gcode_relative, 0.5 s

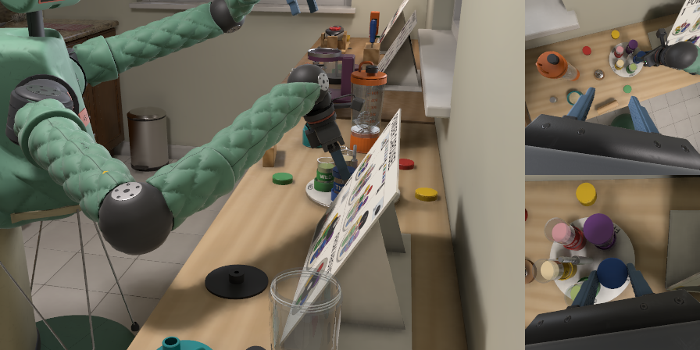R 734 -444 86, 39 -6 -92, -14 -99 0, 50. L 711 -170 404, 25 -33 -91, -80 -61 0, 61. Camera 306 -1674 575, 18 91 -36, 98 -20 0

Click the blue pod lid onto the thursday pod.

T1 G91 G1 X0.5 Y-0.2 Z6.6 A0.0 B0.0 C0.0 S40.1
T2 G91 G1 X0.8 Y-0.5 Z-0.6
